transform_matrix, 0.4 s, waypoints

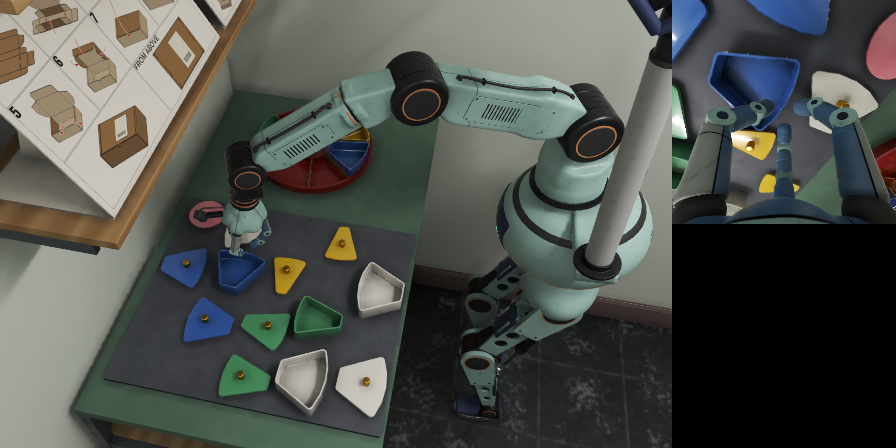R 648 241 73, 13 0 -99, -7 -100 -1, 26, tips 0 -21 147, 18 11 147, -18 11 147. Base. Camera 265 1047 1177, 14 -63 -77, -98 -21 0
matrix: 0.989 -0.073 0.132 0.648 -0.073 -0.997 -0.001 0.241 0.132 -0.008 -0.991 0.073; gripper: 0.026; thumb: 0.000 -0.021 0.147; index: 0.018 0.011 0.147; middle: -0.018 0.011 0.147
base: 0.000 0.000 0.000

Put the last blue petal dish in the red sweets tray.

matrix: 0.990 -0.073 0.124 0.651 -0.074 -0.997 0.002 0.239 0.123 -0.011 -0.992 0.038; thumb: 0.000 -0.021 0.146
